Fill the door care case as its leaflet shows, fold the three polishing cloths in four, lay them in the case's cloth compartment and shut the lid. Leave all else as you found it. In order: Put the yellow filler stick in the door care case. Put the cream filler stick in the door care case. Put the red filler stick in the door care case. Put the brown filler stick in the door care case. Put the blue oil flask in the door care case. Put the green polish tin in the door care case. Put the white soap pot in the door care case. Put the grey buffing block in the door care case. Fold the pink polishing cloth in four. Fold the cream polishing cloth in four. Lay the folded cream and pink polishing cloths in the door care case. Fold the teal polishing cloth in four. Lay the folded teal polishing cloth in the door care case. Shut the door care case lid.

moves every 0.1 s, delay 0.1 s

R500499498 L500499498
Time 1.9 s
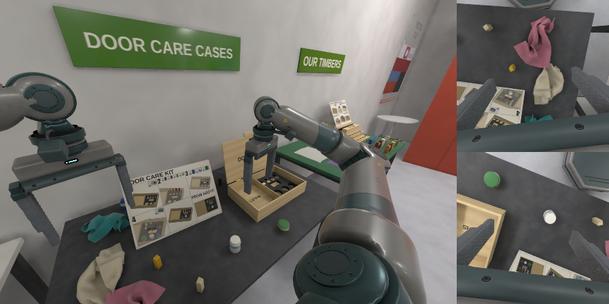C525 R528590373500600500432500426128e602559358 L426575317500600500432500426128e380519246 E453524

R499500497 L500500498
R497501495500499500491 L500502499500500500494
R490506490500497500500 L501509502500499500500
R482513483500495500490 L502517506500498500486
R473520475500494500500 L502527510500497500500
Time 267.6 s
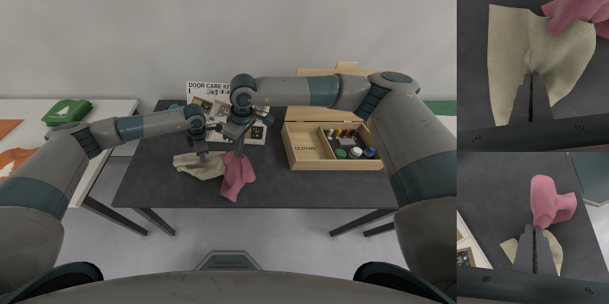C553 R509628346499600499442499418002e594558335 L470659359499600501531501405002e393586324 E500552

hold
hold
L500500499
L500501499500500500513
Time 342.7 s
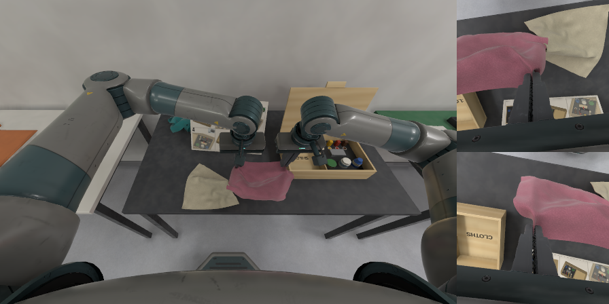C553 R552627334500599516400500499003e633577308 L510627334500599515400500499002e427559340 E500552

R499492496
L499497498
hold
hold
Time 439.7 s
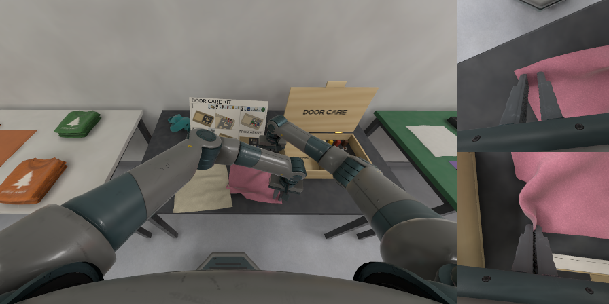C553 R554691383500600500400500509002e600612312 L559692326500600500403500525016e480593324 E500552

hold
hold
hold
hold
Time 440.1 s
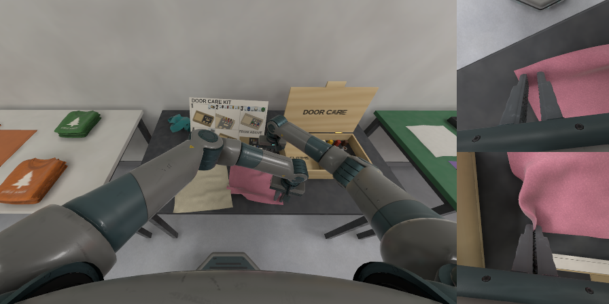C553 R554691383500600500400500509002e600612312 L560692325500600500404500528016e481594323 E500552

R500499499500499499510 L499499499
R501499499 L499498499
R502499499 L499494499500500499500
R503499499500500500510 L498490499
R504498499 L493485499500499499500
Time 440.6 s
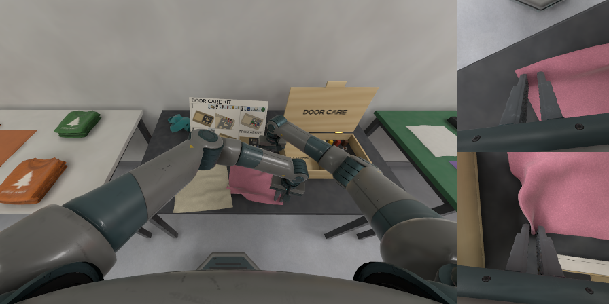C553 R554691383500600500400500508012e600612312 L560692325500600500404500528016e481593323 E500552

R505498499500500500511 L489480498500497500500
R506498498 L482474497500495500500
R506498498500500500510 L477469497500494500500
R507498498 L473467497500493500500
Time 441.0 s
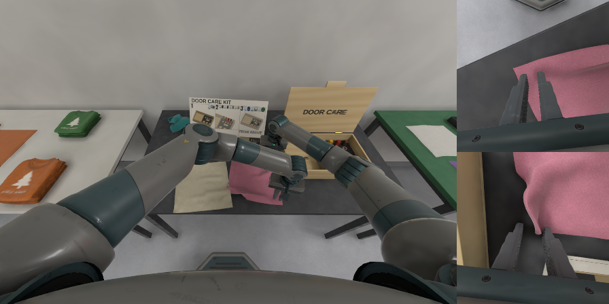C553 R556691383500600500400500508033e601611312 L557686325500600500403500525016e477590327 E500552

R506496498 L471466497499492500500
R505487497 L469468498499491500500
R504477496e507495499 L466470500499491500500
R503469495 L461473502500490501500
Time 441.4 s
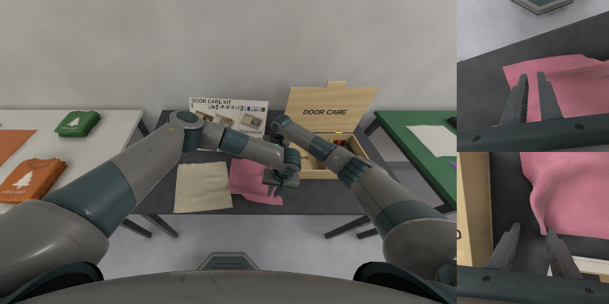C553 R558690383500600500400500508043e603611311 L548675324501600500401501516016e466583333 E500552

R501467495 L459475504500490501500
R500470495 L463480504500491501500
R500476496 L470485504499492500500
R500486497 L482491502
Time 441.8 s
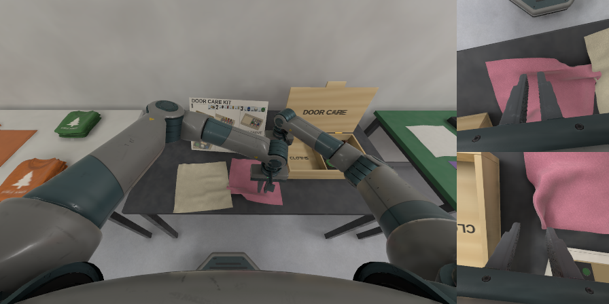C553 R560680382500600500400500508043e607608311 L535667325501600501400501505016e454578337 E500552

L491495501
R500497499 L497498499
hold
hold
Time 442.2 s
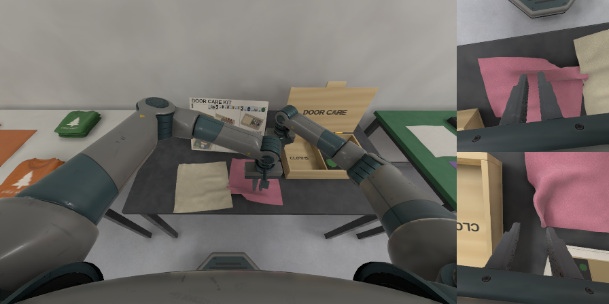C553 R560677381500600500400500509043e609607311 L531664326501600500400501500016e449576338 E500552

hold
hold
hold
R498499499 L498499499
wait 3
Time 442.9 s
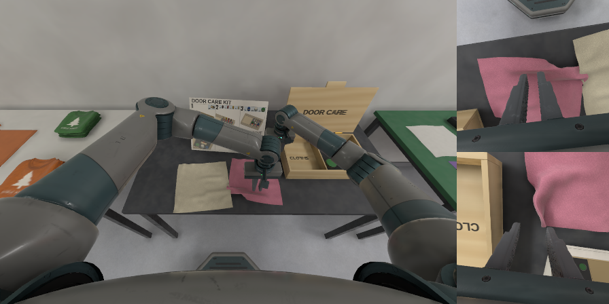C553 R560676381500600500400500509043e608607311 L531664326501600500400501500016e449576338 E500552

hold
R499497498 L497502501
R500494496 L494505503
R502487491501499500500 L487514507
R504480486 L479522512500500500497
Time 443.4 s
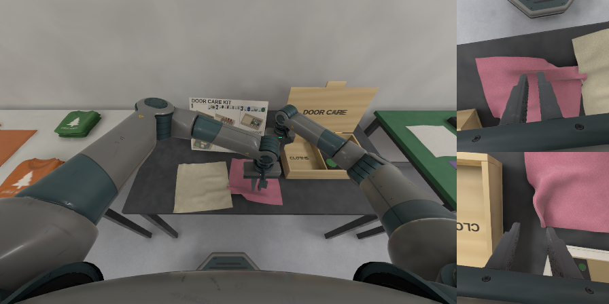C553 R560676380500600500400500508043e609607311 L529666327500600500400500500016e448577338 E500552

R507472480500498500500 L472531516
R508467476 L468535518501500500500
R510466474500498500500 L470535516
R511469472500498500496e521493488 L474531512
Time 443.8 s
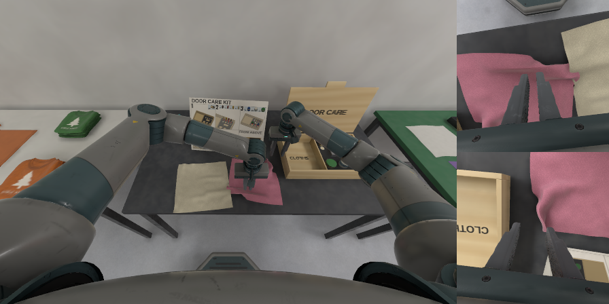C553 R562667374500600501400500506043e615604309 L521676332500600500400500500013e441581337 E500552

R512475471499498500500 L482525505
R513480470499498500500 L487520500
R513483471 L492515496
R513485470499498500495 L494512494
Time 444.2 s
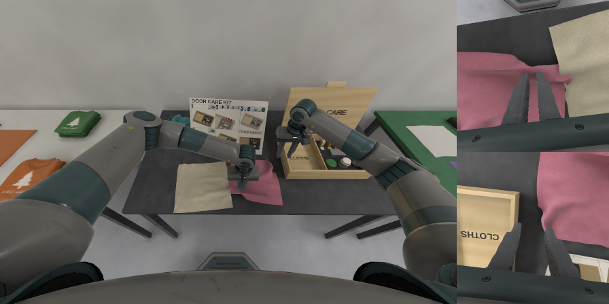C553 R567658365500600501400500504039e623602303 L515685335500600500400500500013e436586335 E500552

R513485471 L496509493
R513485471499498500500 L496507493
R512485471500498500500 L496507493
R512485472500498500496 L496507492
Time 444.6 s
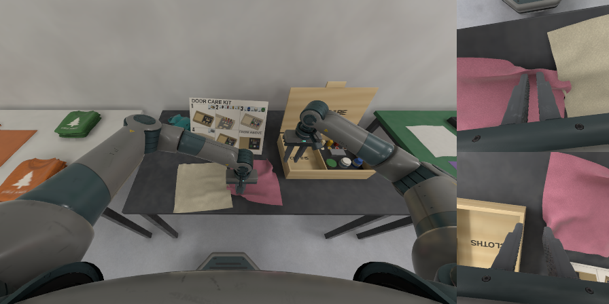C553 R571654355500600501400500502034e631599298 L513689333500600500400500500013e435589334 E500552

R511487475e518488487 L496507493
R509489479499499500500 L497506493
R506492485
R503495490 L499502497
